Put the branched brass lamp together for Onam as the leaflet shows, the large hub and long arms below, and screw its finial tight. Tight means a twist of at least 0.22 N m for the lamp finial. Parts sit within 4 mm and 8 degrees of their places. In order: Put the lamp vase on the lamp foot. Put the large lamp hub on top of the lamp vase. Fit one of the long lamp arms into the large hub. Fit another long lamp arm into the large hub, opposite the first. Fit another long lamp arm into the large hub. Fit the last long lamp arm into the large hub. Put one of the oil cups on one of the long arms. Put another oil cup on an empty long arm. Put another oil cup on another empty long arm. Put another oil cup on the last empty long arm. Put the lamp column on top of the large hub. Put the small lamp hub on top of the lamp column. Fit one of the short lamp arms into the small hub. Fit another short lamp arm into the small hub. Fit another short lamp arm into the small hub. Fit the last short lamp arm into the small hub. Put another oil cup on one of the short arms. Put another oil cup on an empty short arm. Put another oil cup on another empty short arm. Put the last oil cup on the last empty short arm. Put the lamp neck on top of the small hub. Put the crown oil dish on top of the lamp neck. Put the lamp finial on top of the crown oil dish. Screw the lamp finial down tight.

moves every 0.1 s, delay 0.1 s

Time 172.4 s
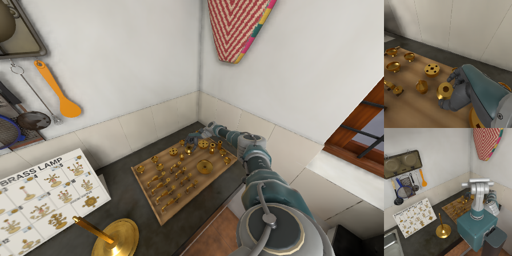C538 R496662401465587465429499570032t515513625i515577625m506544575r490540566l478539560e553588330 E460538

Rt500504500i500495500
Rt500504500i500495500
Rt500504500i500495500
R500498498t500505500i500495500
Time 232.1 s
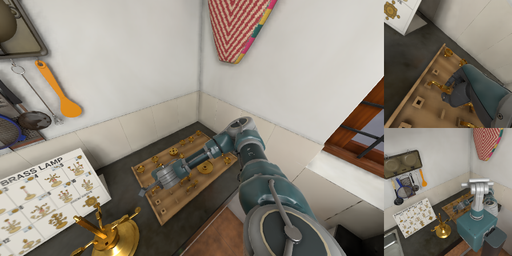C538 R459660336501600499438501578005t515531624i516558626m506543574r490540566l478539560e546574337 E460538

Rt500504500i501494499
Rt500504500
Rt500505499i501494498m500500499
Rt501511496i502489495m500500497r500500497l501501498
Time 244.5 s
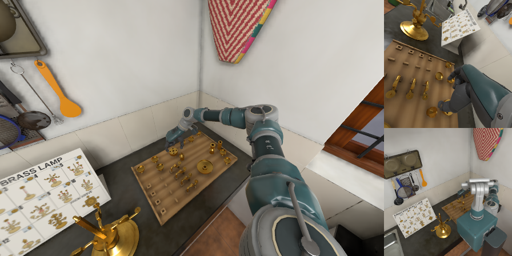C538 R477636380500600499402499482042t515508624i515586625m507543574r490541566l479539560e556561336 E460538

R509516554501539500500
R508519553501538500500e480507506
R506521550500535499500e472507506
R506523544500531499500e469512506
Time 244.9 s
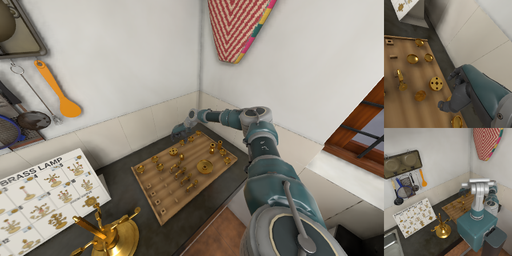C538 R481644403499600499407500536042t515508624i515586625m507543574r490541566l479539560e549564337 E460538

R504525537501527499500e468516504
R503525526501522500500e471517503
R501523515501516500500
R500519505501510499500
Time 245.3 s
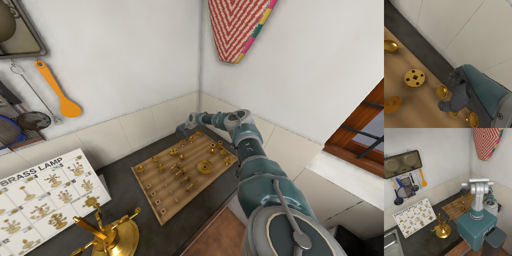C538 R484653417499600499425500566042t515508624i515586625m507543574r490541566l479539560e539570338 E460538

R499514499
R499508498501501500500
hold
R499500497
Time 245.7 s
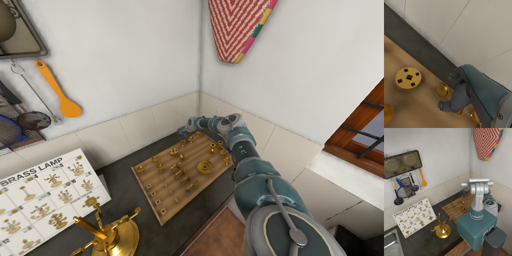C538 R484659419500600500429500571042t515508624i515586625m507543574r490541566l479539560e537572338 E460538

R499499497
hold
hold
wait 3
R499497496
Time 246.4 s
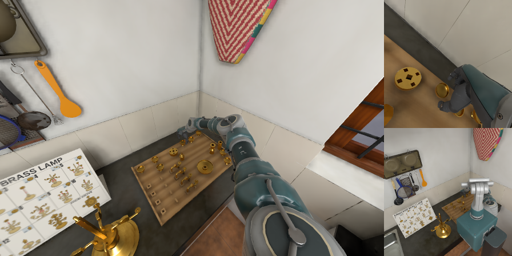C538 R484659419500600500429500571042t515508624i515586625m507543574r490541566l479539560e537573338 E460538

R499497495
hold
hold
hold
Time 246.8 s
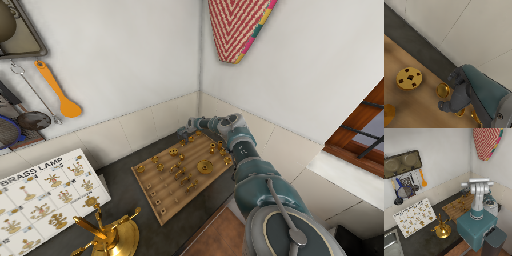C538 R484659418500600500429500571042t515508624i515586625m507543574r490541566l479539560e537572338 E460538

R499502498t500504500i500495500
R499507497500500499500t500505500i500494500
R500510497
R500509497t500504500i500495500
R500505497t500504500i500495500
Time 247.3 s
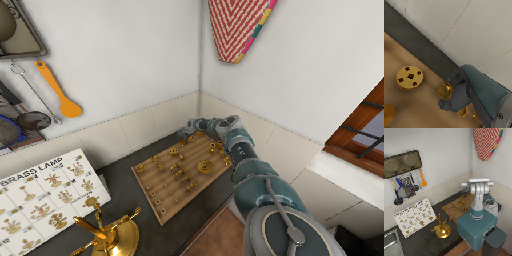C538 R484662418501600500429501571034t515512624i515580625m507543574r490541566l479539560e535575338 E460538

Ri500495500
R500498498t500504500i500495500
Rt500504500i500495500
Rt500504500i500495500
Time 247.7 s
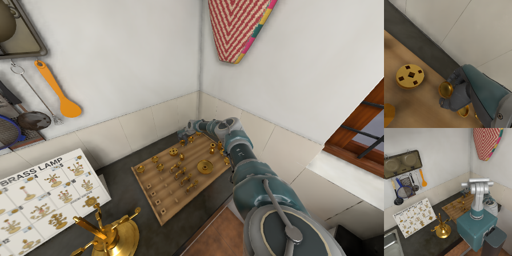C538 R484663418501600500429501571028t515516624i515575625m507543574r490541566l479539560e535576338 E460538

Rt501500500i500501500
Rt501505499i501494499l500500499
Rt501512498i502488497m500500497r500500497l500500497
Rt501517497i502482496
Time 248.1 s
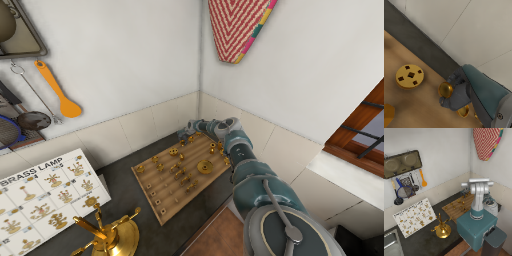C538 R484663418501600500429501571025t515518624i515573625m507543574r490541566l479539559e535576338 E460538

Rm500500497r500500497l501500497
Rt501517497m500500497r500500497l501501497
Rm500500497
Rm500500497r500500497l500501498
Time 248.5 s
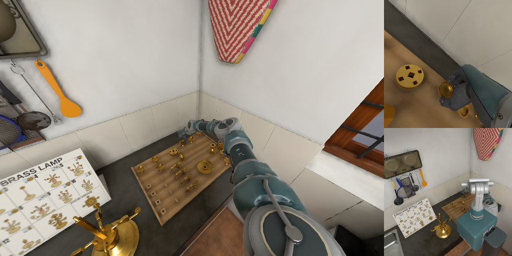C538 R484663418501600500429501571024t515519624i515571625m507543570r490541562l479539556e535576338 E460538

Rm500500497r500501497l500500498
hold
Rm500500497r500501497l500501498
R499498498
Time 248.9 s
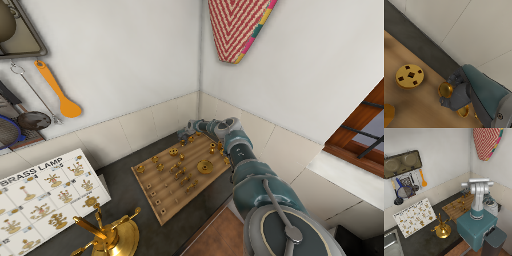C538 R484663418501600500429501571023t515519624i515571625m507544566r490541558l479540553e535576338 E460538

hold
Rm500501498r500501499l500501499
hold
hold
R500490497
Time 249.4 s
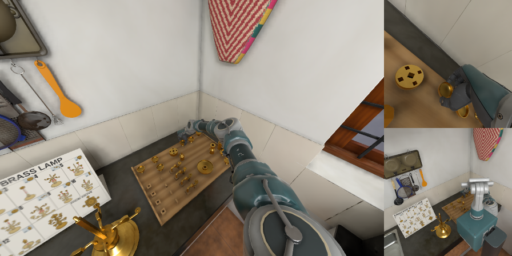C538 R483663418501600500429501571024t515519624i515571625m507544563r490542556l478542551e535576338 E460538

R500480495501499500500
R497465486501495500500
R494457472500489500500e526464502
R489457455500485500500e532461498
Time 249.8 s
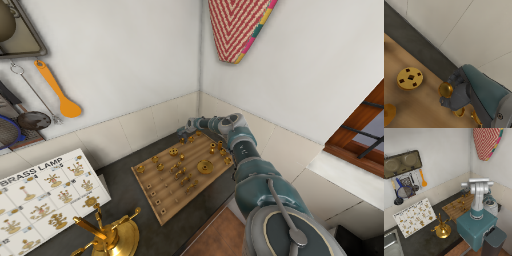C538 R483655415500600500426500567024t515519624i515571625m507545563r490542556l478542551e543565338 E460538

R486465441500483499500e535471494
R484473433500481499500
R483478432500480499500
R483482431499479500500e524497492
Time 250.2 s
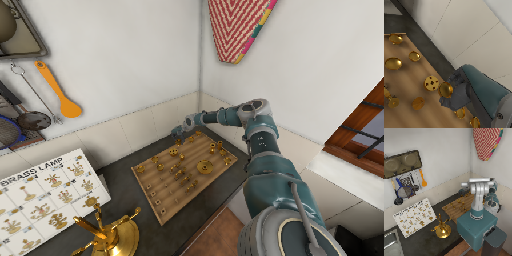C538 R477642393501600501412500548024t515519624i515571625m507545563r490542556l478542551e556555336 E460538

R482484430499478499500
R483484430500478499500
R482484430500477500500
R483485430500477500500
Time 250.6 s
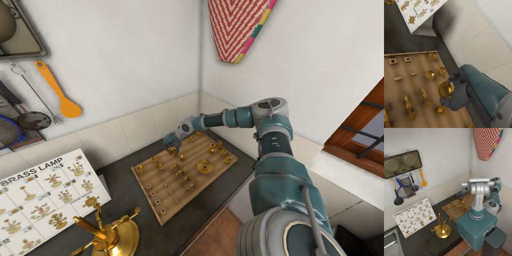C538 R470635366502600502402501520024t515519624i515571625m507545563r490542556l478542551e563554333 E460538

R483485430500477500500e499495500
R483485430500477499500e494493502
R483485430500476499500e489493504
R483485430500476499500e484494506
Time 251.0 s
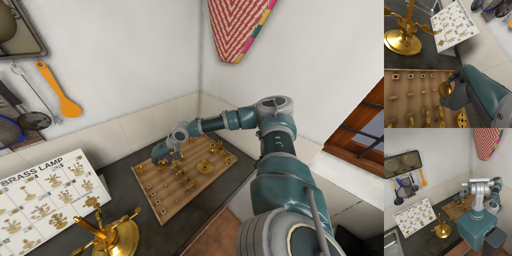C538 R464630343501600502400501492024t515519624i515571625m507545563r490542556l478542551e562551333 E460538

R483484430500476500500e479492507
R483486430499477500500e473492508
R483486431499478500500e467491508
R483485432500478500500e461490508
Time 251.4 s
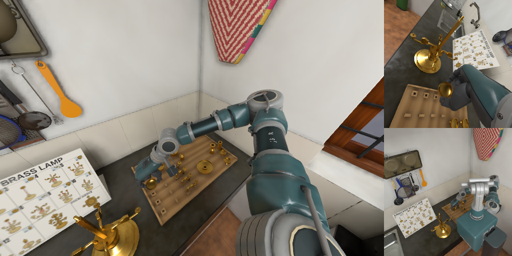C538 R456623312501600503410502456024t515519624i515571625m507545563r490542556l478542551e550547337 E460538

R484485431500479500500e455489506
R484486431500479500500e449489504
R484487432500480500500e445489501
R484491435500482500500e443492498
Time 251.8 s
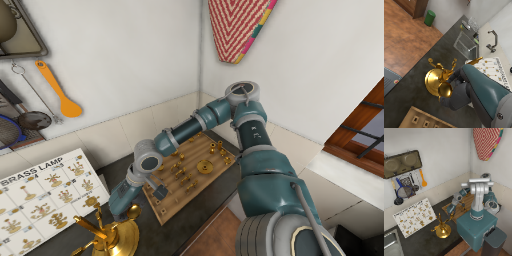C538 R450618288500600503425502434024t515519624i515571625m507545563r490542556l478542551e535543339 E460538

R486497439500484500500e442494493
R488506447500486500500e446500491
R490513457500488501500e455506491
R494520472499492501500e468513493
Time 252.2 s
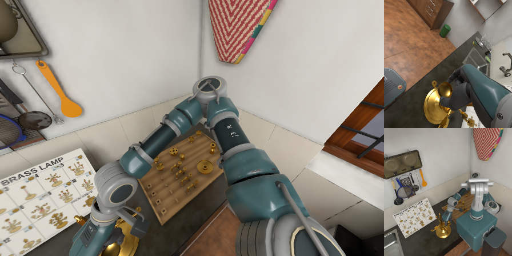C538 R444617264499600504442503419024t515519624i515571625m507545563r490542556l478542551e511540337 E460538

R497523484499494500500
R499520493
R500515497
R500508498
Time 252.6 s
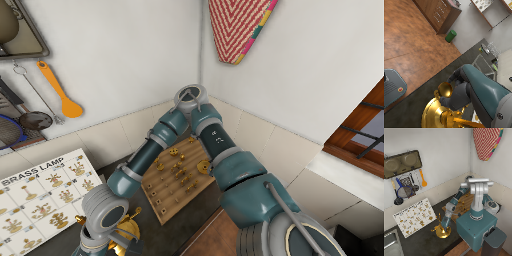C538 R442627256499600503450502413024t515519624i515571625m507545563r490542556l478542551e500546335 E460538

hold
hold
R500500499
hold
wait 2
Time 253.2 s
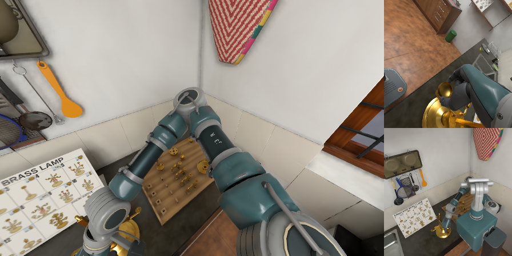C538 R442628256499600503450502413024t515519624i515571625m507545563r490542556l478542551e500547335 E460538

hold
hold
R500501499
R500502499
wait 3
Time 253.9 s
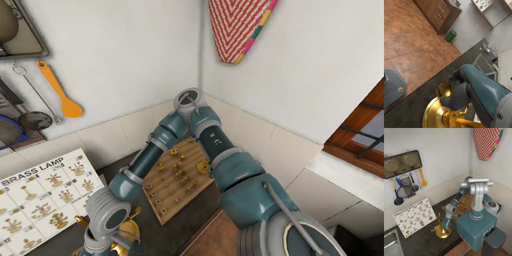C538 R442629257499600503450502413024t515519624i515571625m507545563r490542556l478542551e500547335 E460538

R500501498
R499503498501500501500
R499505499
R500505499
R500506499
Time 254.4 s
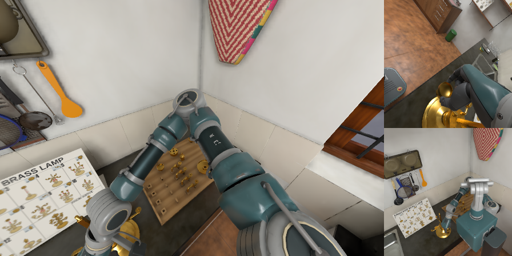C538 R442630257498600504450502413024t515519624i515571625m507545563r490542556l478542551e500548335 E460538

R500506498
R500506498
R499505498
R500505498
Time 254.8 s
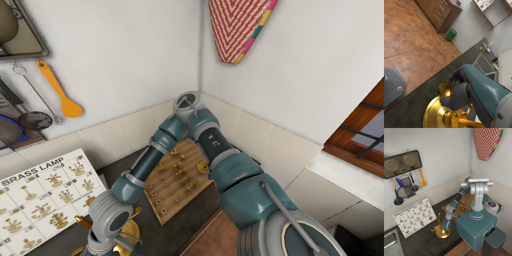C538 R442633257498600504450502414024t515519624i515571625m507545563r490542556l478542551e500550335 E460538

R500503498
hold
hold
Rt501510499i501491499
Rt500501500i500499500
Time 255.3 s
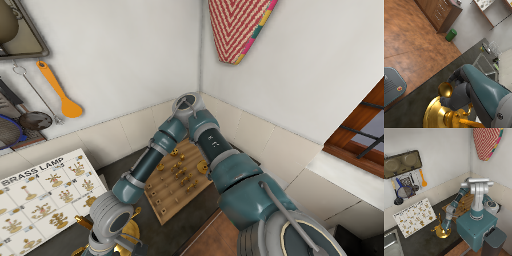C538 R442634257498600504450502413024t515519624i515572625m507545563r490542556l478542551e499551335 E460538

R500500499499500499500t500499500i500501500
Rt500498500i500501500
R500499498t500498500i500501500
R500497498t500497500i500502500
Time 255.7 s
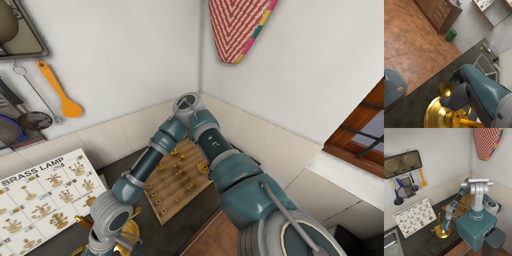C538 R442634257499600503450502413027t515517624i515574625m507545563r490542556l478542551e499551335 E460538

R500492498t500493500i500509500m500499504r500498502l500499501
R501485501501501501500t500491500i500511500m500499507r500498506l501498505
R506476512501502501500t500493500m500498507l500499503
R513470527500505501500m500500506l501499506e541479508
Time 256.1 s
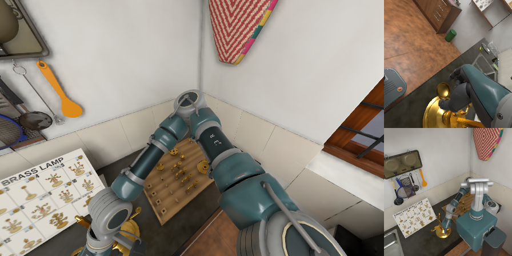C538 R442629258498600503449502414038t514510624i515583625m507543568r490540560l478540554e501549335 E460538

R520476545500507500500m500500504r500500502l500499504
R525486556500509500500t501500500m499501503r500500502
R528497562499510499500r500500502
R527502563499510499500i500501500r500500502l501500501
